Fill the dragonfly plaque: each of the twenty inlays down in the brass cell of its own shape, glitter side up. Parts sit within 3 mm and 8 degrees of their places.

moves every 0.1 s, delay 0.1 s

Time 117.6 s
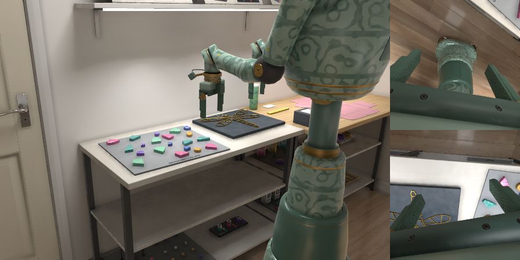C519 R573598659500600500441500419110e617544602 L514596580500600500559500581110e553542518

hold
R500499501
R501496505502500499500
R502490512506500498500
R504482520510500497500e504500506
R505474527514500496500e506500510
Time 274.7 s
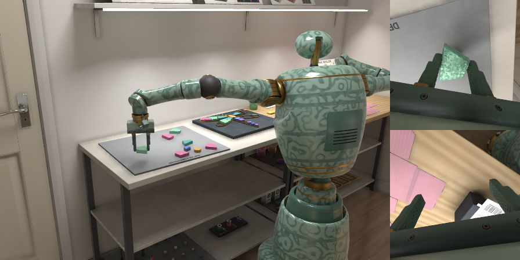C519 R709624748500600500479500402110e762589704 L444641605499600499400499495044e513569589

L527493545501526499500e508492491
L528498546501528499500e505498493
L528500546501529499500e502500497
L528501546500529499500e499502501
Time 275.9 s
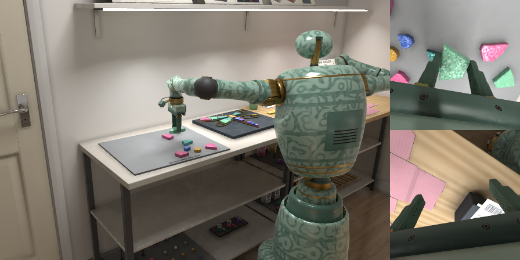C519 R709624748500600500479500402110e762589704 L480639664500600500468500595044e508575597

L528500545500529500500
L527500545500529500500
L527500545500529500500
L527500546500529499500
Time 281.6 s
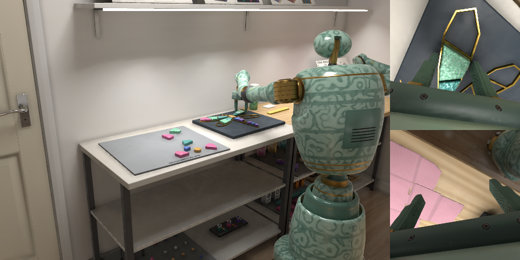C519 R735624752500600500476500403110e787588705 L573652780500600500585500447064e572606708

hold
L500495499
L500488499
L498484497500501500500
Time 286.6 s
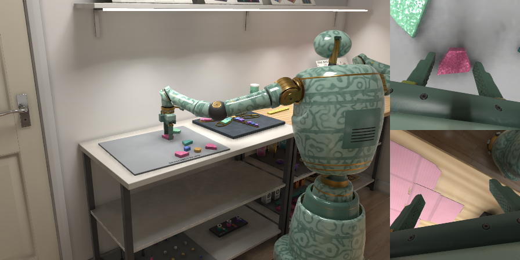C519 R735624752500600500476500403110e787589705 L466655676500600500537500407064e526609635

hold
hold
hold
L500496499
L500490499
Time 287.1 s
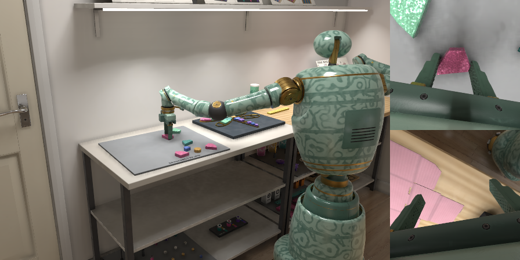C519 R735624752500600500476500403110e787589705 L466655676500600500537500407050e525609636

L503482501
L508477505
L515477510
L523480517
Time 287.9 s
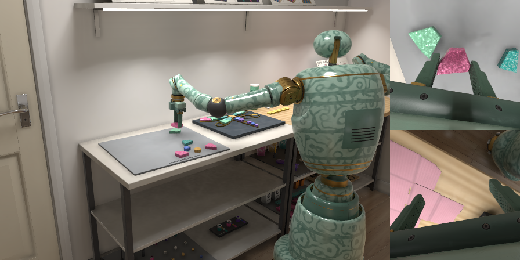C519 R735624752500600500476500403110e787589705 L483642688499600500537500407050e524603631

L546500532501499499500
L546500532
L546500533
L546500533
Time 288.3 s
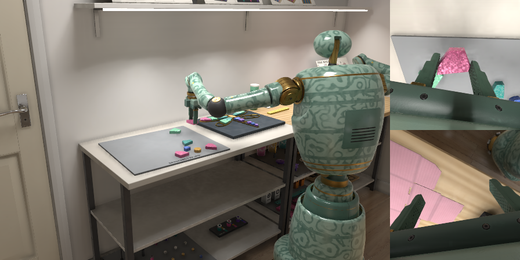C519 R735624752500600500476500403110e787589705 L502642701499600500538500407050e524605635

L546500533500500499500
L546500533e504511530
L546500533e506511533
L546500533e507508534
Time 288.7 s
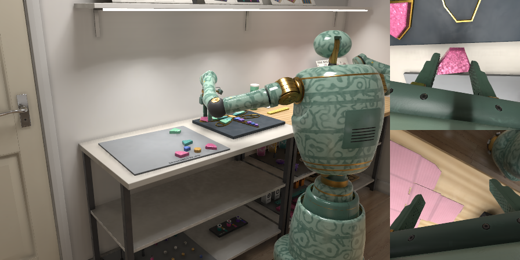C519 R735624752500600500476500403110e787589705 L520642713500600500538500407050e525608644

L545499532501499499500
L545499532
L545499532
L545500532
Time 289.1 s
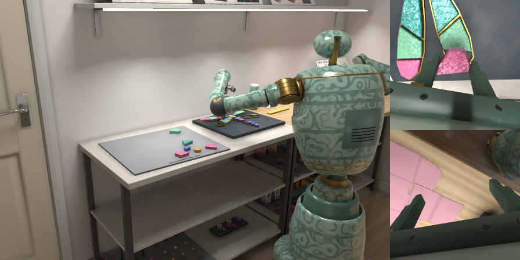C519 R735624752500600500476500403110e787589705 L539642727500600500539500408050e529610659

L545500532
L545499532
L545499532
L545499532
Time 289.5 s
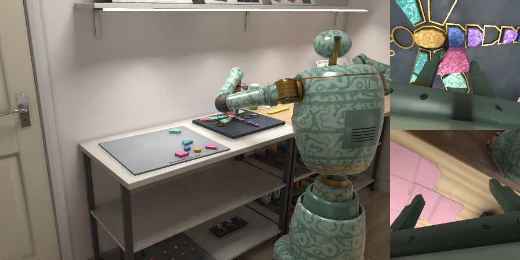C519 R735624752500600500476500403110e787589705 L562642743500600500538500408050e539609680

L545500532
L545501532e534502536
L542502529e535504532
L537504525500499499500
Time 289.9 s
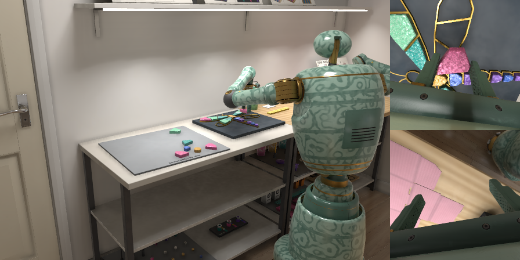C519 R735624752500600500476500403110e787589705 L581642757500600499538500408050e553609696

L528505520
L518506513
L509506506501500500500
L504504502
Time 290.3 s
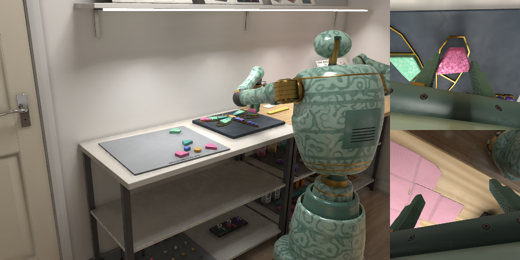C519 R736624752500600500476500403110e787589705 L592645764500600499539499408050e562610702

L501502500
hold
hold
hold
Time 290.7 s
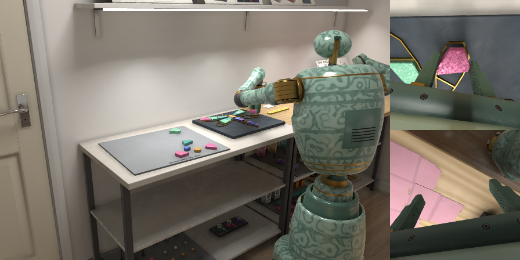C519 R735624752500600500476500403110e787589705 L593646764500600500539500408050e562611702

hold
L499504499
L499509499
L499512500
L500511500
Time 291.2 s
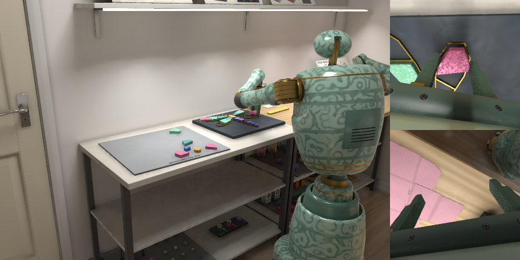C519 R735624752500600500476500403110e787589705 L592648764500600500539500408050e562612701

L501508499
L501505499
hold
L500500500
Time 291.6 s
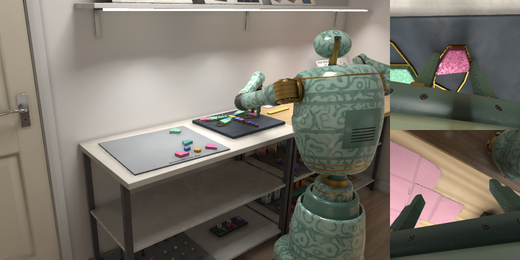C519 R736624752500600500476500403110e787589705 L592652764500600500539500408050e563615700

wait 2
L500500499500500500510
L500500499500500500505
hold
L500500500
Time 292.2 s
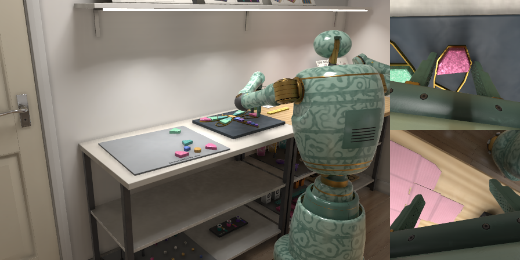C519 R735624752500600500476500403110e787589705 L592652764500600500539500408055e563615700

L500495500
L500488500
L498484497
L495487493500501500500
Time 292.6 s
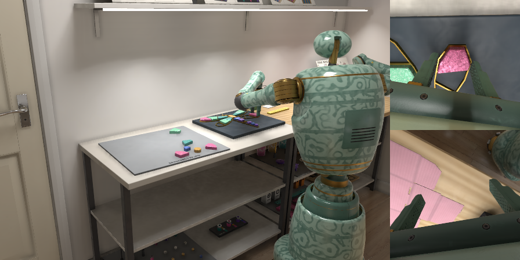C519 R735624752500600500476500403110e787589705 L592649764500600500539500408055e562612701

L490490486500502500500
L484493477500503500500e478501483
L476495468500504500500
L471498461500505500500
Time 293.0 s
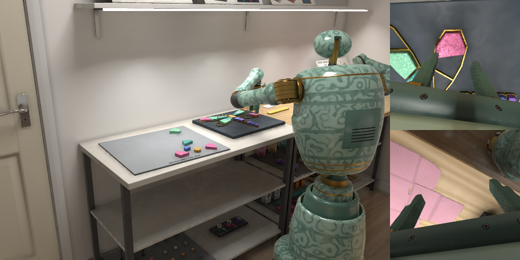C519 R736624752500600500476500403110e787588705 L587645757500600500536500407055e552612694

L469499457500505500500
L468499455499505500500
L468499455499505500500e470500457
L469500455499505500500e474501455
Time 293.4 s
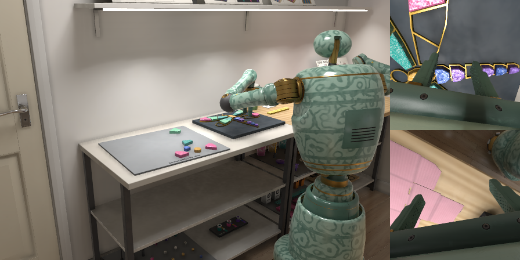C519 R735624752500600500476500403110e787588705 L573644739500600501529501404055e537612676

L469500455499505500500e476498452
L469499455499505500500e479495450
L469500455499505500500
L469500455499505500500
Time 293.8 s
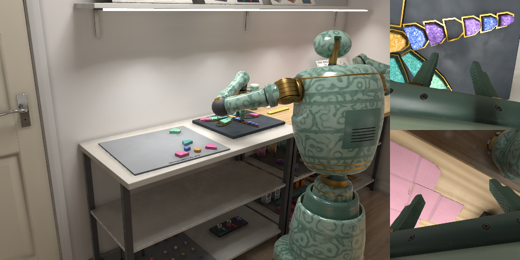C519 R735624752500600500476500403110e787588705 L560644721500600501522501402055e528610655

L469500454499505500500
L470500454499505500500
L471500454499505500500
L472499455499505500500
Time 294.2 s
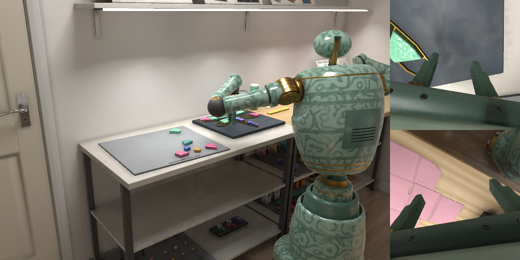C519 R735624752500600500476500403110e787589705 L548645704500600500516500401055e524603636

L473498457500506500500e510406456
L471498458500506500500
L470498456501505500500
L470498454500504500500
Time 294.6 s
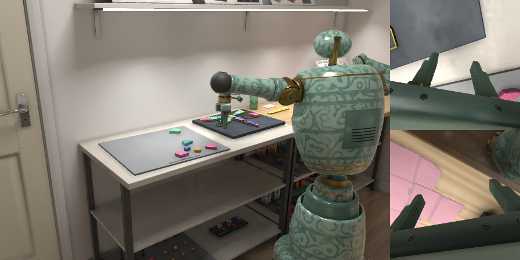C519 R736624752500600500476500403110e787589705 L534645683500600500507500400055e530564613

L471498453500505500500
L472499454500505500500
L473499455500505500500
L472499454499505500500
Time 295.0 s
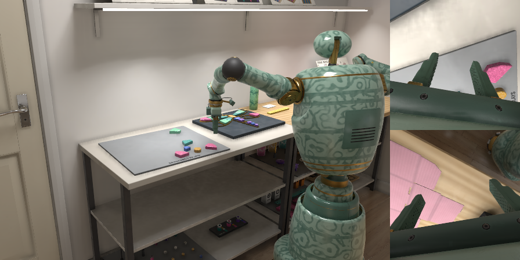C519 R735624752500600500476500403110e787589705 L521645663500600501500501400055e540554600

L472500454499505500500
L473501454499505501500
L475503456500505501500
L478505462500505500500
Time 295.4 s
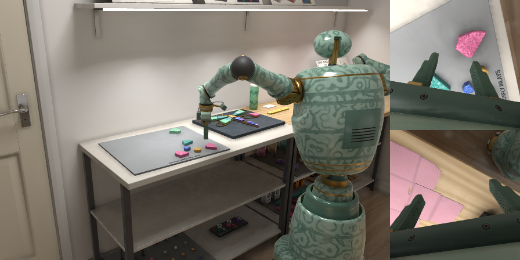C519 R735624752500600500476500403110e787589705 L509645643500600500493500400055e547554591

L483506470499505500500
L488507480499504500500
L493506489
L497504496500501501500
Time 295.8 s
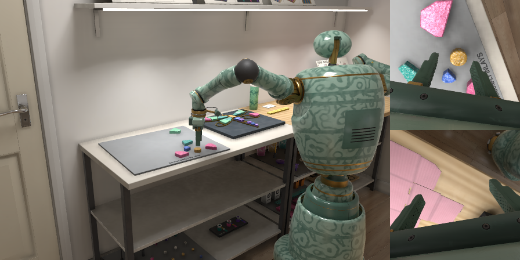C519 R735624752500600500476500403110e787589705 L502648632501600500486500401055e548557588

L500502499
L501501500
hold
hold
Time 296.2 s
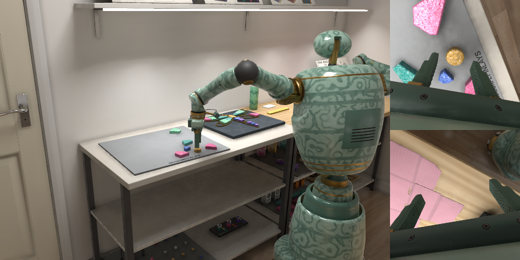C519 R735624752500600500476500403110e787589705 L502649631500600500486500401055e548557588

hold
L500508500500502500493
L499516500500503500500
L499515500
L500509499
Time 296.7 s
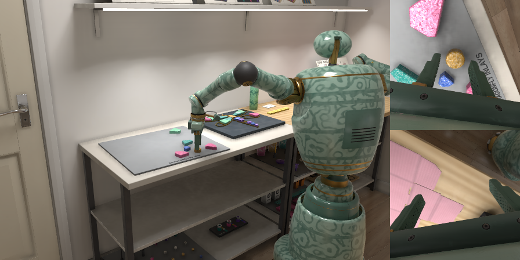C519 R736624752500600500476500403110e787589705 L502652631500600500484500401048e546559589

L501504499
L500501500
hold
hold
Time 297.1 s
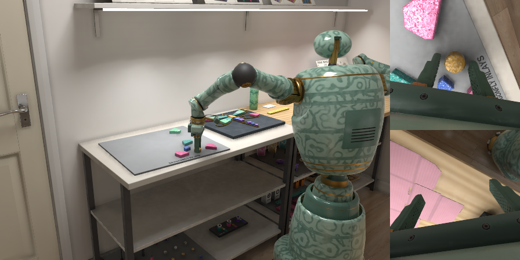C519 R735624752500600500476500403110e787589705 L502655631500600500483500401048e545560589

L501499500500500500481
hold
hold
hold
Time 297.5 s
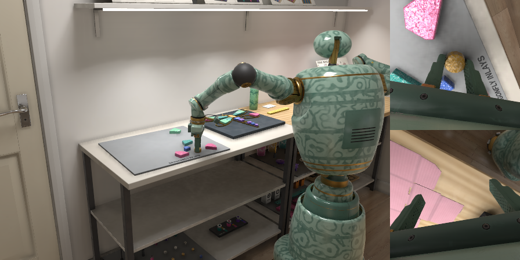C519 R735624752500600500476500403110e787589705 L502655631500600500483500401033e545560589

L500499499
L500493499
L500486501
L502480505500502499500
L504477511500503499500e503494499
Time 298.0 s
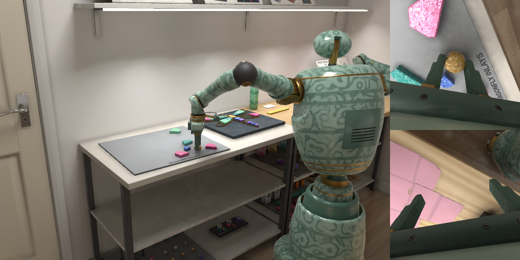C519 R735624752500600500476500403110e787589705 L502651632500600500483500401033e546558589

L507479521500505500500e500495503
L511483532500506500500e494496509
L514490542500507500500
L516494548500508500500
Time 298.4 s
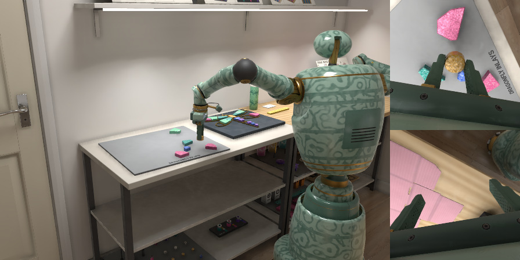C519 R736624752500600500476500403110e787588705 L507642645500600500474500403033e545556592

L518498551500508500500
L518500552500508500500
L517500552501508499500
L517500551501508499500
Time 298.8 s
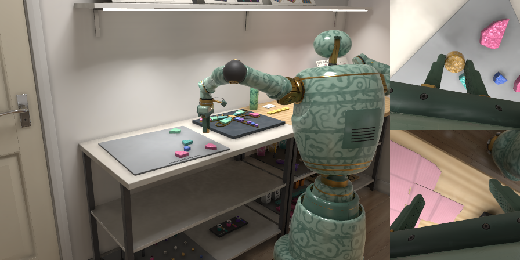C519 R735624752500600500476500403110e787589705 L515642668500600499462499407033e535560603

L517500551501508500500e476532530
L517500551501507500500e477541531
L517500551501507500500e479552537
L518501551500508500500
